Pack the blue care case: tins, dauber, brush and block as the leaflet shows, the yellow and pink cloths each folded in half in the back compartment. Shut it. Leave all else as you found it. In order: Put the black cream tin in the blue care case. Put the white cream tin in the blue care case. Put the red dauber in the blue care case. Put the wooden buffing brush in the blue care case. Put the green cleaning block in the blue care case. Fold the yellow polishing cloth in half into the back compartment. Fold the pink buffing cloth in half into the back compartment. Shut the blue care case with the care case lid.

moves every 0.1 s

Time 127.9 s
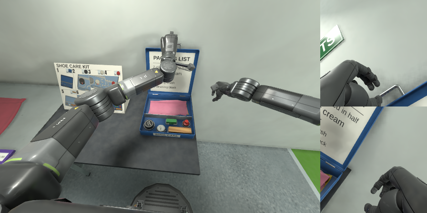C549 R574618370493598518509482598012t515528624i515566625m507544574r490540566l478540559e622559275 L515564414509535593496594465017t515469624i524438625m506437625r490460566l479461559e444576316 E505548

L501504516
L501506519
L500505515
L499502509
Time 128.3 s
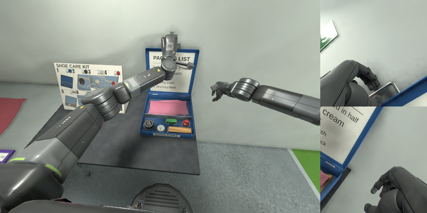C549 R574618370493598518509482598012t515528624i515566625m507544574r490540566l478540559e622559275 L516566421509535593496594465016t515469624i524439625m506437625r490460566l479461559e449575316 E505548

hold
hold
Li500497501
hold
R499499500 Lt500496500i500502501m500504500
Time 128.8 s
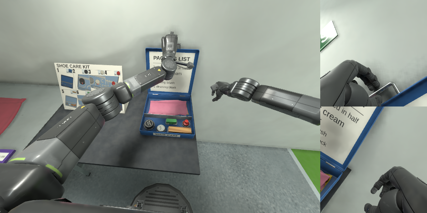C549 R574618370493598519509482598012t515528624i515566625m507544574r490540566l478540559e622559275 L516566422509535593496594465015t515469624i523439625m506438625r490460566l479461559e450575317 E505548

hold
Lt500496500i501503500m500504500
Lt500501500i501504500m500504500
L498500500m500504500
